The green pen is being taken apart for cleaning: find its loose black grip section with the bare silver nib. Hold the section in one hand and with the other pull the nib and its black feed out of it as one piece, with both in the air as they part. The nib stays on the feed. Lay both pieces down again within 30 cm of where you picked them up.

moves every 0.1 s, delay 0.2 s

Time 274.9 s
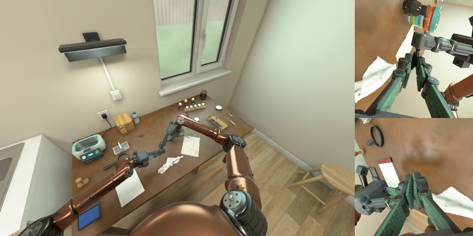C544 R472695372440569461558572538002e586652346 L474695361577530556527405514012e377656249

R505501494500500500500 L502500499499500501500
R503501496 L501499500495500507500
L501498500491500513500e496453522
L501496500489500518500e500457522
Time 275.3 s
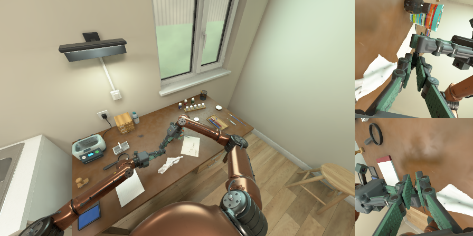C544 R474695370439570461559572538012e588652345 L475696360577533555529406516012e377653251

R501500499 L501497500488500519500e506470520
R501500498 L501496501488499518500
R502500498500500500497 L501497501488499518500
R502500498 L502498501488499519500
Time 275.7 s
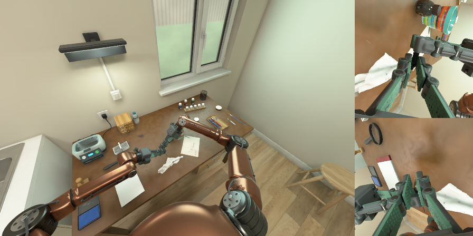C544 R474695370439570461559572537012e588652345 L475695361567557548549418529012e378639259

R502500498 L502498501489500518500
R502500497 L501497501492500513500
R503500497
R504501495
